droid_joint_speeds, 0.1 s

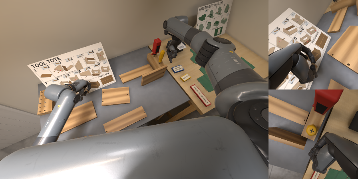R joints 64 39 -65 37 85 -98 9, 574 -353 158, -85 1 -52, 52 1 -85, 0, tips 23 44 80, 24 47 124, 6 44 75, -13 40 67. L joints -14 35 -15 123 25 -58 6, 464 248 93, 4 -1 -100, -94 34 -4, 0, tips 17 -35 107, 25 -53 109, 6 -45 64, -14 -43 57. Torso joints 843. Base. Head -9 62. Camera 113 -10 698, 46 -7 -89, -16 -99 0

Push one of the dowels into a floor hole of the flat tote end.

[0.00, 0.00, 0.00, 0.00, 0.00, 0.00, 0.00, 1.00, 0.000, 0.000, 0.000, 0.000, 0.000, 0.000, 0.000, 0.000, 0.000, 0.000, 0.000, 0.000, 0.14, -0.46, -0.39, -0.36, -0.71, 0.07, 0.36, 1.00, 0.000, 0.000, 0.000, 0.000, 0.000, 0.000, 0.000, 0.000, 0.000, 0.000, 0.000, 0.000, 0.000, 0.000, 0.000, 0.00, 0.00, 0.00]
